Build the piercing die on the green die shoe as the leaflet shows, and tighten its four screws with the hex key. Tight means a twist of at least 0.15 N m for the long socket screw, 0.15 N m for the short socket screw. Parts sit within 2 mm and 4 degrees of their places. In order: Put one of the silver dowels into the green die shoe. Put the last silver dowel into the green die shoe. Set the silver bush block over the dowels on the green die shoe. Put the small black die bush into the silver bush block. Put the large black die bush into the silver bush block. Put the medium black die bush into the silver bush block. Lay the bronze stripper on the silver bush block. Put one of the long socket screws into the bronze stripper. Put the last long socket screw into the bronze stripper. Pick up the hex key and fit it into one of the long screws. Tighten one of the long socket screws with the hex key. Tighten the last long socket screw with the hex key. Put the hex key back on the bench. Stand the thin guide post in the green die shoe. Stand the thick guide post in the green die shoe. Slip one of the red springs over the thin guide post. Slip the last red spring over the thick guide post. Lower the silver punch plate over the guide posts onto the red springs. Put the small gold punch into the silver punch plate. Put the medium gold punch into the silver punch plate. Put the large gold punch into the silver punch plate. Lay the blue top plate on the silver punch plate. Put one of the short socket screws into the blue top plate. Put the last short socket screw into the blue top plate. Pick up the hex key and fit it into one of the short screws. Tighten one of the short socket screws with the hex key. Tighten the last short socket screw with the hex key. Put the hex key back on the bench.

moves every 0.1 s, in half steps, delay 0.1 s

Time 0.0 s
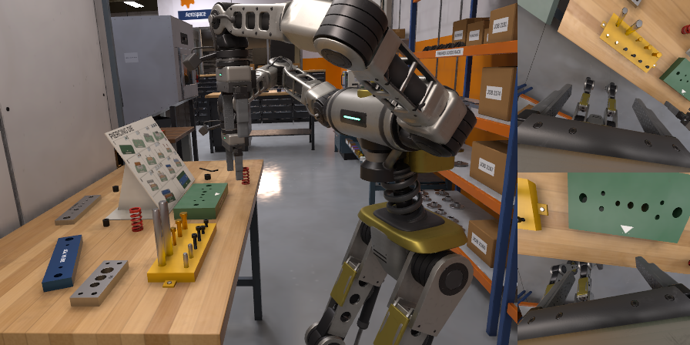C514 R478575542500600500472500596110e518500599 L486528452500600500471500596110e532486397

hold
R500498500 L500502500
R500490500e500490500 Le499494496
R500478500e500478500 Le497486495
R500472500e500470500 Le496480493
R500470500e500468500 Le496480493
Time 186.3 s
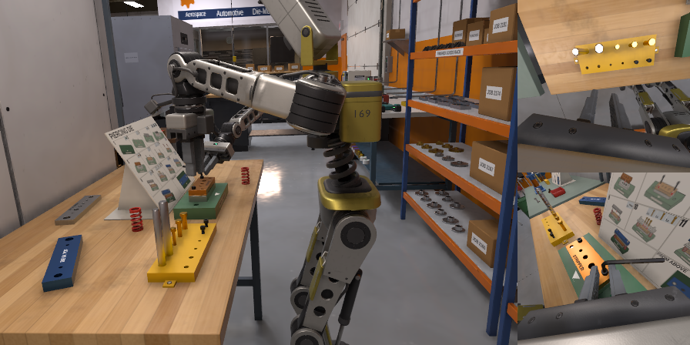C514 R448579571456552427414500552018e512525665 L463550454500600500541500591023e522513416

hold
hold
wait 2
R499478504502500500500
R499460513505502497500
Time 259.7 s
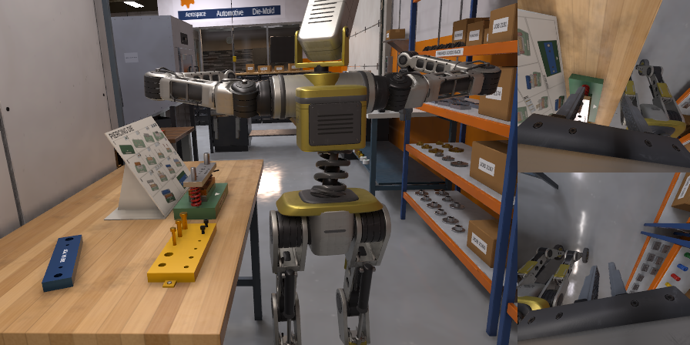C514 R632550626500600500590500544018e670513571 L465558602499597475600500494066e418506558

B500500573
B500500577
B500500580
B500500582
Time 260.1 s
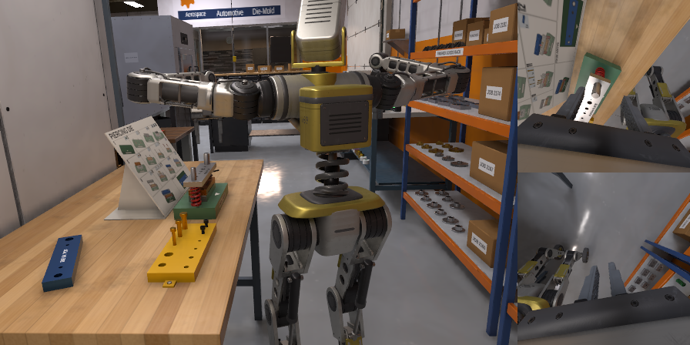C514 R609550643500600500578500563018e658513599 L451557582504597475599500516066e415506528

B500500583
B500500584
B500500584
B500500584
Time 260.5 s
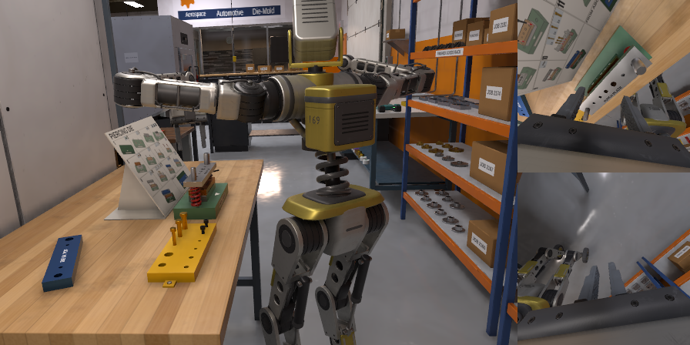C514 R579550655500600500560500580018e637513625 L442557557510597477592500540066e420506495

B500500583
B500500581
B500500579
B500500576
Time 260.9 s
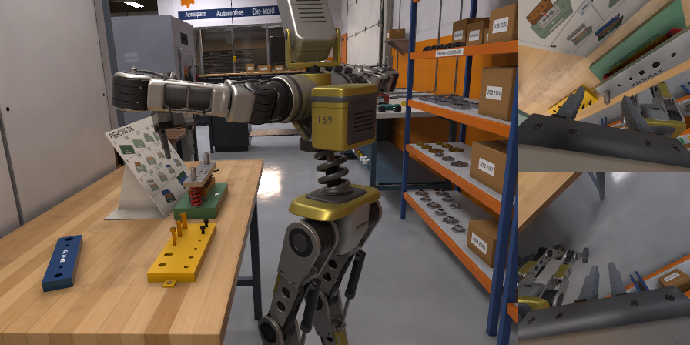C514 R547550659500600500538500593018e612513645 L438558531516597480579500562066e433506466

B500500573
B500500568
B500500564
B500500559
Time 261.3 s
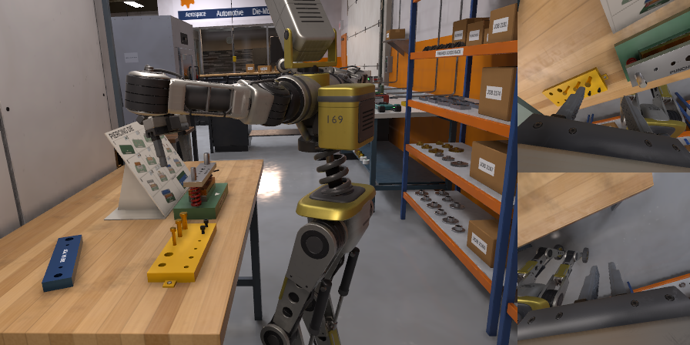C514 R520550657500600500517500599018e587513656 L441558508520597484564500577066e449506444

B500500553
B500500547
B500500541
B500500534
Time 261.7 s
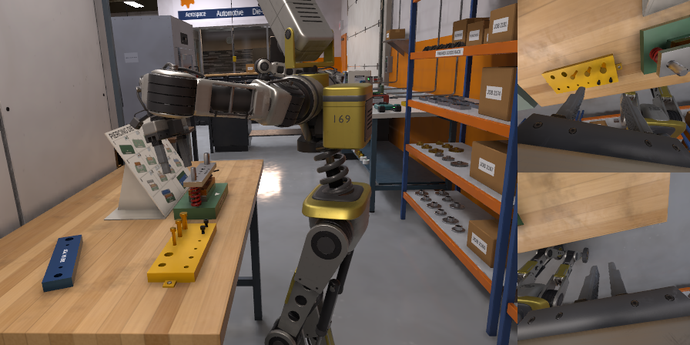C514 R501550651500600500502500600018e568513661 L446558492522597487551500586066e463506431

R502500500 B500500527
L498500502 B500500520
B500500513
R500500502
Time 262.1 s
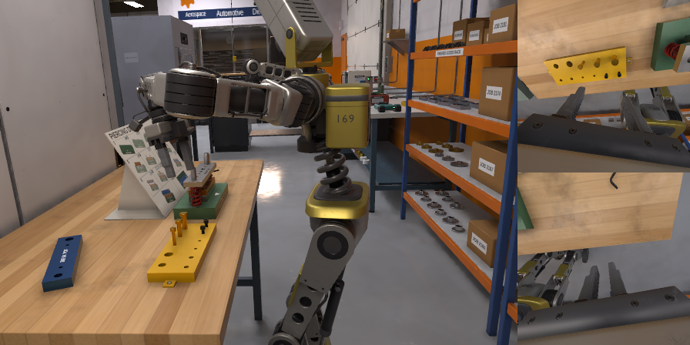C514 R492550648500600500494500600018e560513662 L449558485523597489544500590066e469506426

hold
hold
hold
hold
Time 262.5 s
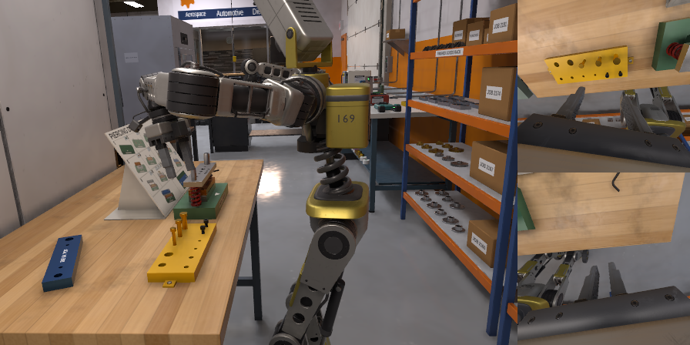C514 R492550648500600500494500600018e560513662 L449558485523597489544500590066e469506426

L498512490503506503464
L494526481506512507500
L492540471508520510500
L488548464509524512500
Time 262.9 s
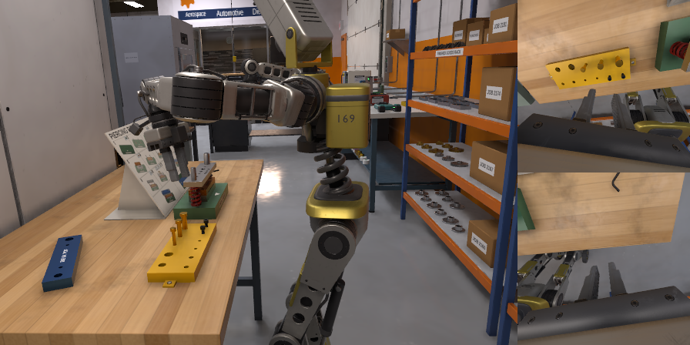C514 R492550648500600500494500600018e560513662 L448563481517598491552499586030e473509422

L487554460509528514500
L487558458509530514500
L487554460511528514500
L490548465511524514500
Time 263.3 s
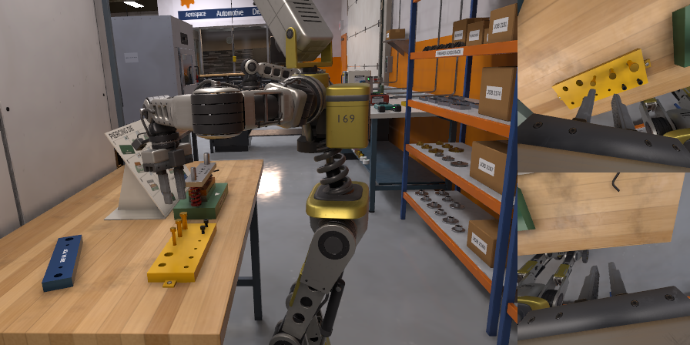C514 R492550648500600500494500600018e560513662 L445575472506600496569499573030e484515415

L492536473506518511500
L494524481504512507500
L496512491503506503500
hold
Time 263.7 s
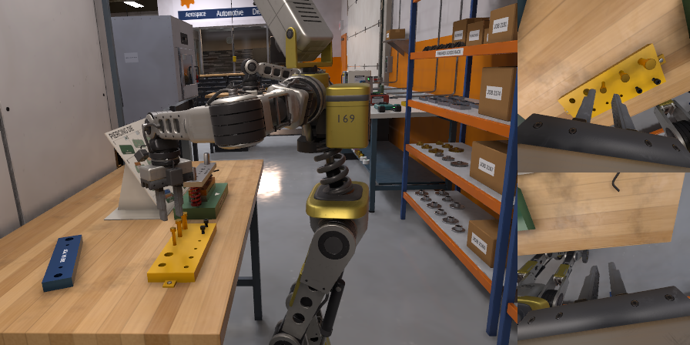C514 R492550648500600500494500600018e560513662 L444580468500600500576500565030e490518413

hold
L500516500
L500530500
L500534500
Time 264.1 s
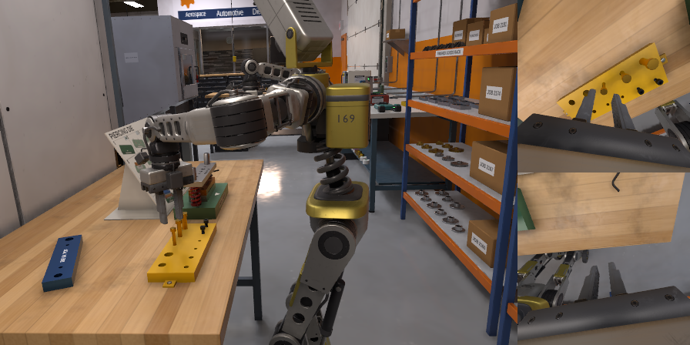C514 R492550648500600500494500600018e560513662 L444584468500600500576500566030e489518413

L500530500
L500518500
hold
hold
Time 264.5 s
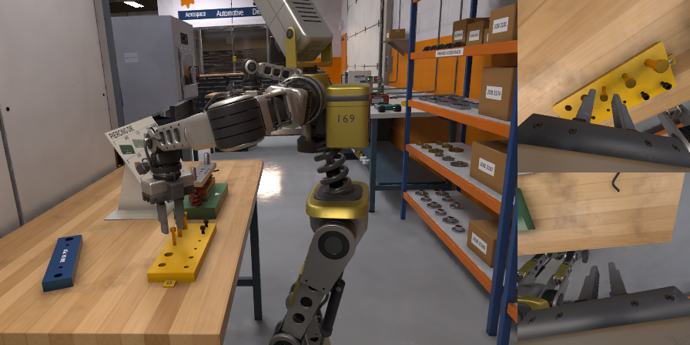C514 R492550648500600500494500600018e560513662 L444588468500600500575500566030e489518413

L500500500500500500470
hold
hold
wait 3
L500480500
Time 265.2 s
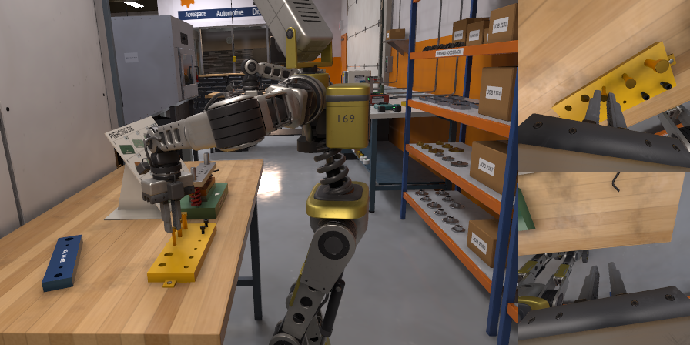C514 R492550648500600500494500600018e560513662 L444588468500600500575500566013e489518413

L500456502
L502436508
L500426520
L503426549
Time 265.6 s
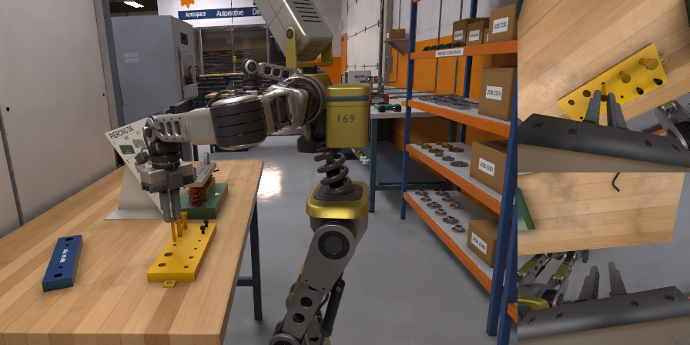C514 R492550648500600500494500600018e560513662 L444577469500600500575500566013e489517413

L504432575e439468532
L506442593e426456543
L506452601
L508456603
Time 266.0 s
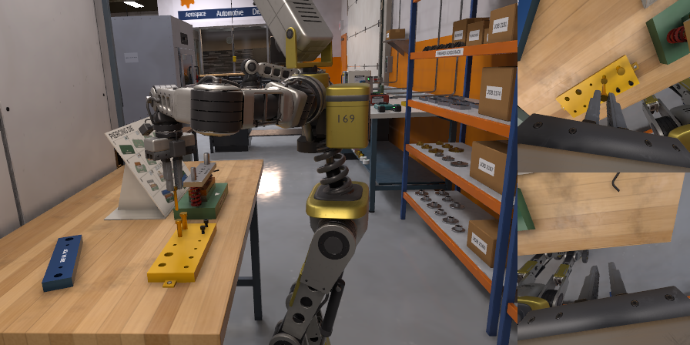C514 R492550648500600500494500600018e560513662 L445563486500600499575500566013e473509422

L506456603
L506456603
L507456605
L507456605e449454593
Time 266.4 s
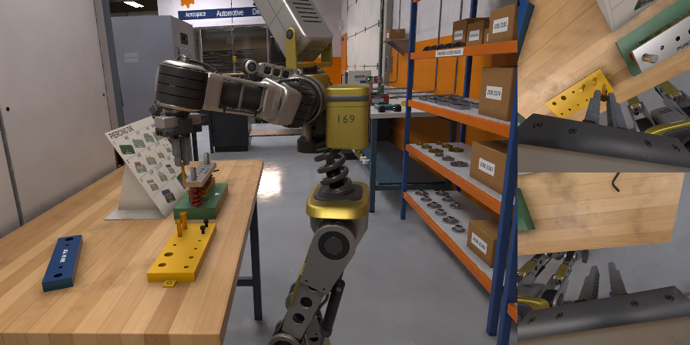C514 R492550648500600500494500600018e560513662 L447554508500600499575500566013e458500440

L507456605e460454595
L506458603e468458597
L506460603
L506478603
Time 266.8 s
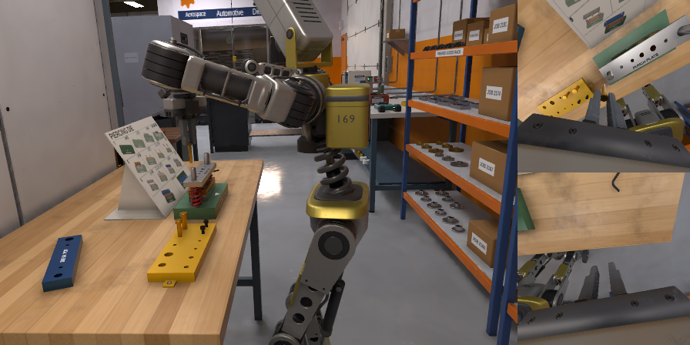C514 R492550648500600500494500600018e560513662 L448544531500600499575500566013e451490462

L507508595
L504546565
L501574531e486526530
L499574506
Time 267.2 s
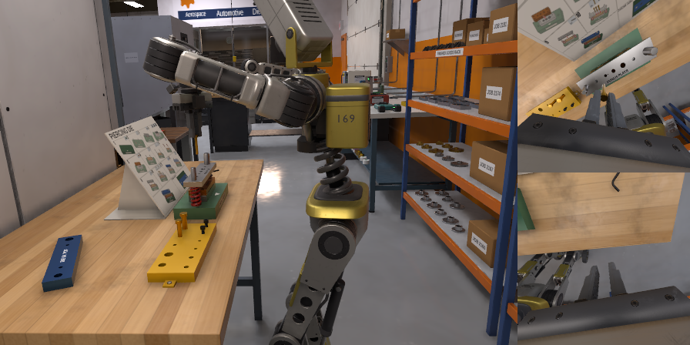C514 R492550648500600500494500600018e560513662 L450549548500600499575500566013e447492476

L500554500
L502528500
hold
L500500498
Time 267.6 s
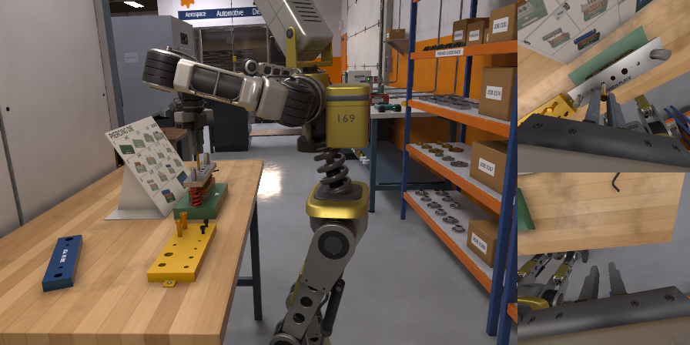C514 R492550648500600500494500600018e560513662 L450559548500600500575500566013e446496476

hold
hold
hold
L500508500
L500516498
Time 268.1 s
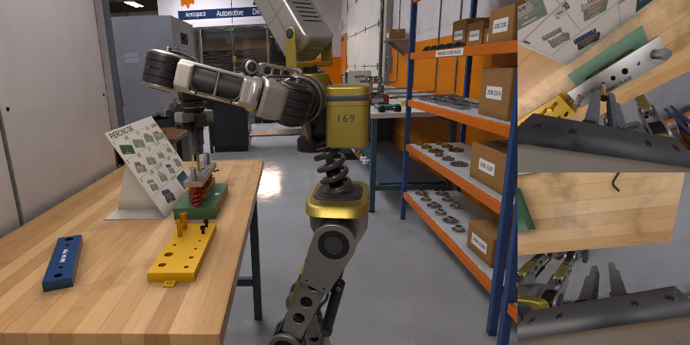C514 R492550648500600500494500600018e560513662 L449559548500600500575500566013e446496476

L500518498
L500520500
L500528500
L500538500
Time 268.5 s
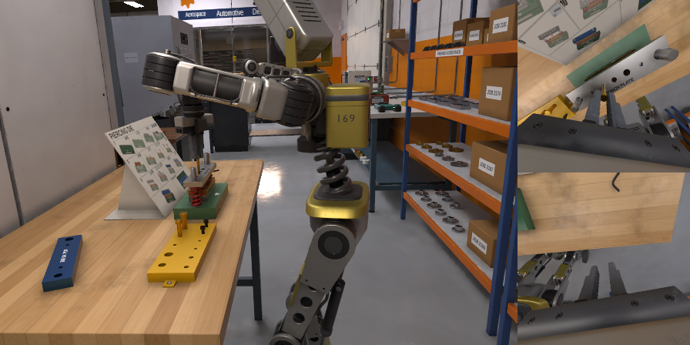C514 R492550648500600500494500600018e560513662 L449563548500600500575500566013e445498477

L500542500
L500542500
L500534500e497512507
L500524500e499504504
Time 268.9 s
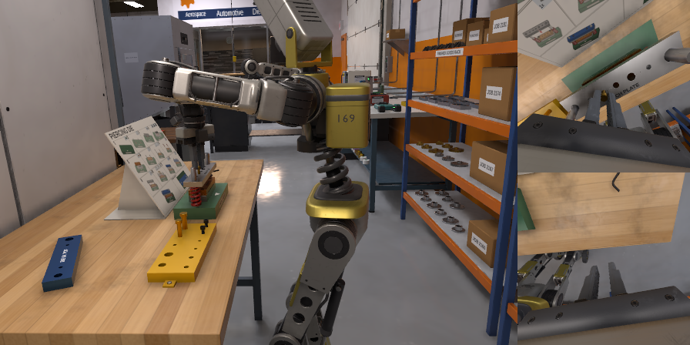C514 R492550648500600500494500600018e560513662 L449572548500600500575500566013e444503477

L500512500
hold
hold
L500504500500500500512
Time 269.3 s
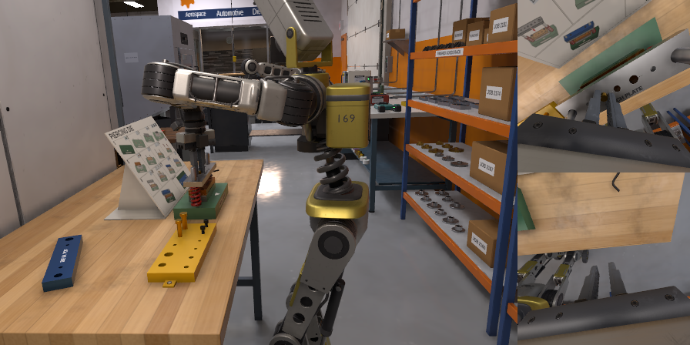C514 R492550648500600500494500600018e560513662 L449574548500600500575500566013e444503478

hold
hold
hold
L500490500
L500468500
